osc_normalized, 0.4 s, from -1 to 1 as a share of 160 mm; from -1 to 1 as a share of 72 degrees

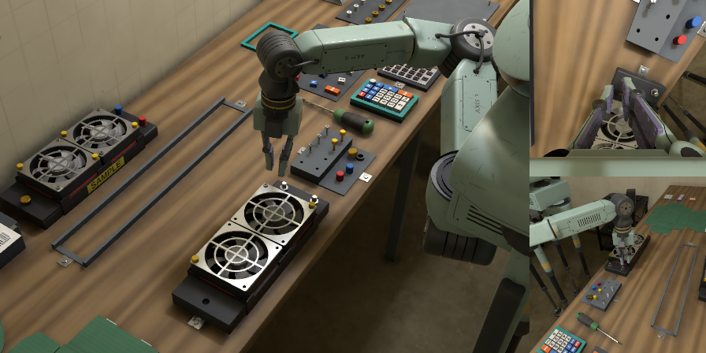R 615 -33 97, 0 0 -100, -91 -41 0, 14. Base. Camera 20 813 1025, 43 -59 -68, -80 -60 1

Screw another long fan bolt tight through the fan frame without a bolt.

[0.015, -0.196, -0.002, -0.003, 0.003, 0.531, 0.76, 0.000, 0.000, 0.000]
